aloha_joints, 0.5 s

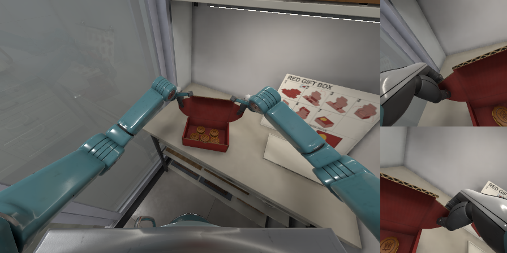R joints 45 35 -39 101 18 -82 70, 587 -243 963, 18 17 -97, 87 -48 7, 0, tips 14 39 124, 19 51 125, 4 55 125. L joints 56 6 -42 73 16 -70 50, 643 42 963, 10 -24 -97, -99 -11 -7, 0, tips 15 -40 124, 24 -50 126, 4 -55 125. Torso joints 351. Base. Head 0 50. Camera 130 0 1402, 64 0 -77, 0 -100 0
[0.973, 0.101, -0.735, 1.267, 0.273, -1.225, 0.880, 0.00, 0.015, -0.040, 0.124, 0.024, -0.050, 0.126, 0.004, -0.055, 0.125, 0.783, 0.605, -0.682, 1.756, 0.315, -1.423, 1.226, 0.00, 0.014, 0.039, 0.124, 0.019, 0.051, 0.125, 0.004, 0.055, 0.125, 0.351, 0.000, 0.000, 0.000, -0.001, 0.881]

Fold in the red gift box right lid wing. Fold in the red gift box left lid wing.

[0.872, 0.025, -0.669, 1.377, 0.027, -1.410, 1.304, 0.00, 0.019, -0.061, 0.115, 0.020, -0.037, 0.119, 0.005, -0.048, 0.122, 0.718, 0.501, -0.633, 1.819, 0.138, -1.643, 1.615, 0.00, 0.018, 0.059, 0.116, 0.019, 0.038, 0.119, 0.005, 0.048, 0.122, 0.352, 0.000, 0.000, 0.000, -0.001, 0.881]
